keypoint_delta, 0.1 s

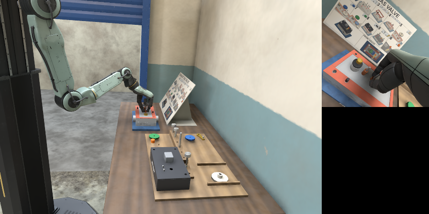R -64 458 1273, 5 100 1, 98 -6 20, 2, tips 20 41 149, 22 70 151, 8 54 76, -13 51 68. Base. Camera 1343, 2 32 95, 100 -7 0

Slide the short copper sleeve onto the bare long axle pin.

R500500500495501499504501501t500499500i500500500m500499500r500499500 B500500500
